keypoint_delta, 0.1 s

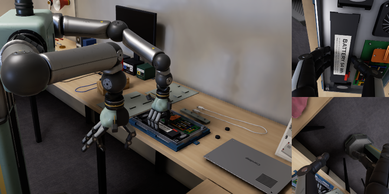R -88 573 841, 0 100 -1, -99 0 -17, 59, tips 0 -39 145, 23 102 129, 0 38 146, -23 103 129. L 87 717 1232, -2 100 -2, 74 3 67, 51, tips 0 36 145, 23 -33 147, 0 -33 147, -23 -33 147. Base. Camera 1532, 1 42 91, 100 -2 0

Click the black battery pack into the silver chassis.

R500500500504500501496500499t500500500i500500500m500500500r500500500 L500500500506500507493499495t500505500i500496500m500496500r500496500 B500500500
